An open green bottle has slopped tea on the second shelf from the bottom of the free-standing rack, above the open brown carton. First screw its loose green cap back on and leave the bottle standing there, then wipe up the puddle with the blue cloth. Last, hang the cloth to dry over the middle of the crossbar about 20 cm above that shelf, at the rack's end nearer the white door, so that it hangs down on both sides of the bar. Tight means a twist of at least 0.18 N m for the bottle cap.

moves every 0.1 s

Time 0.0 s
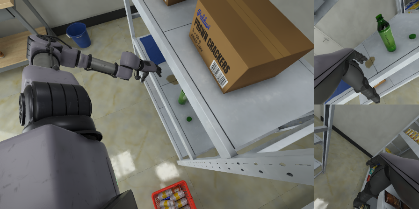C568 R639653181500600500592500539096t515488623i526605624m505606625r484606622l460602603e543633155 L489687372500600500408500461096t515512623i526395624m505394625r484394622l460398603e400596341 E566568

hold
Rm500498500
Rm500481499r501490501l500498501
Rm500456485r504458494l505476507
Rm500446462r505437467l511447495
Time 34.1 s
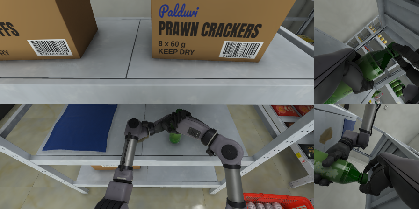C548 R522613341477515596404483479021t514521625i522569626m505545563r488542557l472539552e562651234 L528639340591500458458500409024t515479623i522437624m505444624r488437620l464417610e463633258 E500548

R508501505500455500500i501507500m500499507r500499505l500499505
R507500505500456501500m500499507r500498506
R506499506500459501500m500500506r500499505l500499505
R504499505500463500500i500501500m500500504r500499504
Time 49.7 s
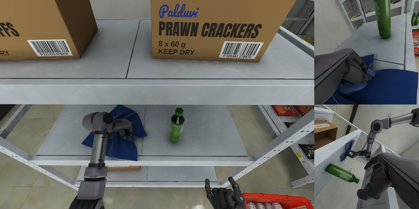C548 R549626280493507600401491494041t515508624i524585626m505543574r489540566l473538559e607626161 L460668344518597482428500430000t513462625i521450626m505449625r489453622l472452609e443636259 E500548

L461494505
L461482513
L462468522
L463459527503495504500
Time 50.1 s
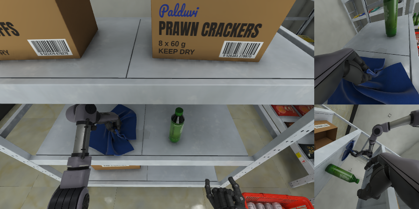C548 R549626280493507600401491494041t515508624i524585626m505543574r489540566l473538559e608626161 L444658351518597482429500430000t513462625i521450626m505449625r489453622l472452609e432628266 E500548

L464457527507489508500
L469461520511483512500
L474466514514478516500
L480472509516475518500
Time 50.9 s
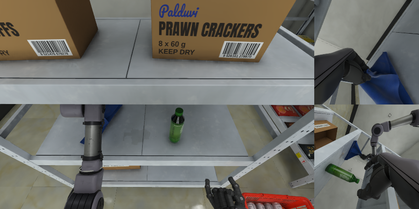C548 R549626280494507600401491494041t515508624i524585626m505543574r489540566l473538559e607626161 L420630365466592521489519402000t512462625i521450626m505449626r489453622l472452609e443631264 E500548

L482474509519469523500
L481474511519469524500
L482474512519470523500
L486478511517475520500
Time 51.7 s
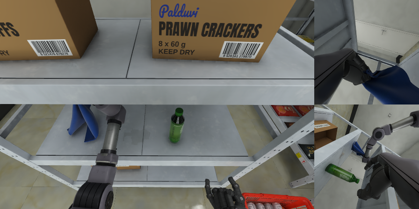C548 R549626280493507600401491494041t515508624i524585626m505543574r489540566l473538559e607626161 L408614371420558516527557423000t511461624i521450625m505448626r489453622l472452609e451625268 E500548

hold
hold
hold
hold
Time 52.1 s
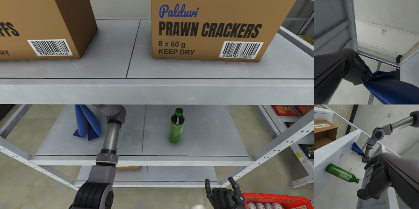C548 R549626280493507600401491494041t515508624i524585626m505543574r489540566l473538559e607626161 L408614371420558515527557423000t511461624i521450625m505448626r489453622l472452609e451625268 E500548

B502504500
B505516500
B510531500
B515544500
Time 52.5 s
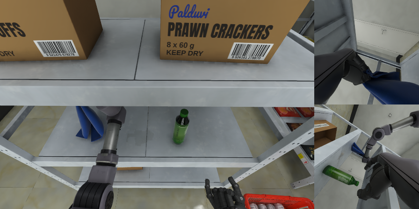C548 R549626280493508599401491494041t515508624i524585626m505543574r489540566l473538559e610626160 L408615371420558515527557423000t511461624i521450625m505448626r489453622l472452609e453625267 E500548

B517551500
B517552500
B515545500
B511534500
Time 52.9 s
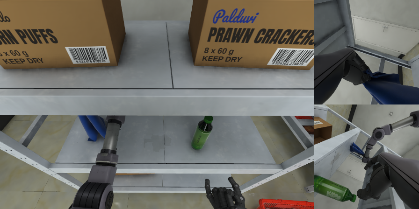C548 R549626280493507600401491494041t515508624i524585626m505543574r489540566l473538559e610626160 L408614371420558515527558423000t511461624i521450625m505448626r489453622l472452609e453625267 E500548

B507520500
hold
hold
hold
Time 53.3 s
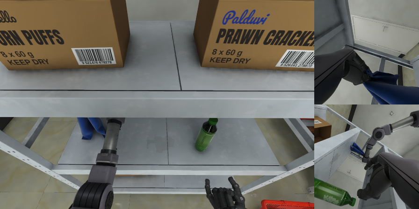C548 R549626280494507600401491494041t515508624i524585626m505543574r489540566l473538559e607626161 L408614371420558515527557423000t511461624i521450625m505448626r489453622l472452609e450625268 E500548

hold
hold
hold
hold
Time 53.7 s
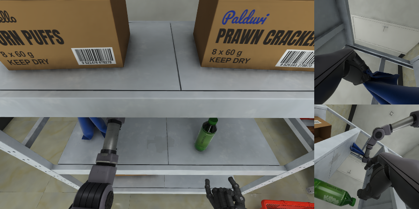C548 R549626280493507600401491494041t515508624i524585626m505543574r489540566l473538559e607626161 L408614371420558515527557423000t511461624i521450625m505448626r489453622l472452609e451625268 E500548

hold
L490498498500499501500
L478496496499498503500
L465494493498497504500
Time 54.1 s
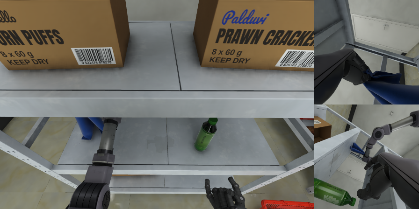C548 R549626280493507600401491494041t515508624i524585626m505543574r489540566l473538559e607626161 L402613370418556513527557423000t511461624i521450625m505448626r489453622l472452609e448626268 E500548

L455493491498496505500
L451492490498495506500
L450492491497496505500
L453494493497497503500
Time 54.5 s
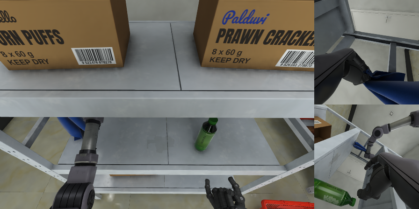C548 R549626280493507600401491494041t515508624i524585626m505543574r489540566l473538559e608626161 L380610366414550506527556422000t511461624i521450625m505448626r489453622l472452609e436626268 E500548

L455497494497499500500
L457500496496501496500
L460501498495503493500
L462502500495504491500
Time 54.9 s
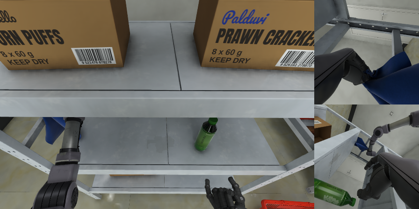C548 R549626280493507600401491494041t515508624i524585626m505543574r489540566l473538559e608626161 L362610365418557505529549418000t511461624i521450625m505448626r489453622l472452609e424623268 E500548

L464505500495504490500
L468510500495504489500
L473513500495504489500
L478516500495504489500
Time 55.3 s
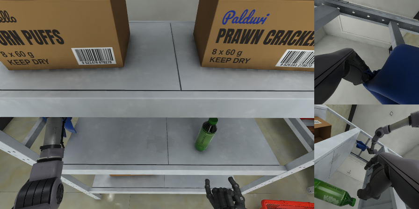C548 R549626280493507600401491494041t515508624i524585626m505543574r489540566l473538559e607626161 L349615365428569504531538413000t511461624i521450625m505448626r489453622l472452609e415618269 E500548

L482519500494504488500
L487520500495503489500
L491518500496502490500
L495517500496502492500
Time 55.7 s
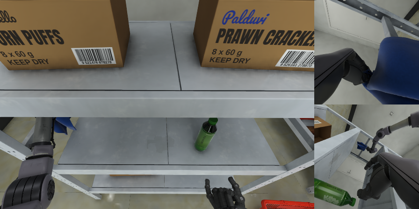C548 R549626280493507600401491494041t515508624i524585626m505543574r489540566l473538559e607626161 L344624365440580501532526409000t511461624i521450625m505448626r489453622l472452609e410614270 E500548

L499514501497502494500
L500508501
L500503500499500499500
hold
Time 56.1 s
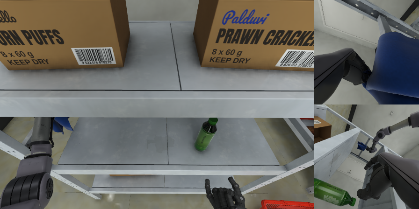C548 R549626280493507600401491494041t515508624i524585626m505543574r489540566l473538559e607626161 L344627365443582500532522408000t511461624i521450625m505448626r489453622l472452609e410612271 E500548

hold
hold
Lt509461479i498522489m500512493l500499500
L500499500t506477490i499507497m500501497r499491501l499495501
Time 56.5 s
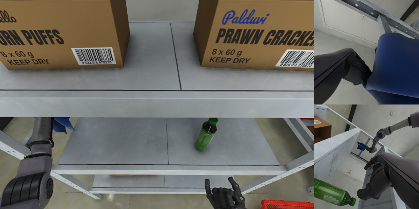C548 R549626280493507600401491494041t515508624i524585626m505543574r489540566l473538559e607626161 L344627365443582500532522408000t511461624i521450626m505448626r489452622l472451609e410612271 E500548

Lt504504499i501486501m500486499r498479501l496479501
Lt503521500i502477500m500480500r498476500l495477501
Lt504524500i502478499m500484499r499485499l497484499
Li501485499m500489500r499491499l499495499
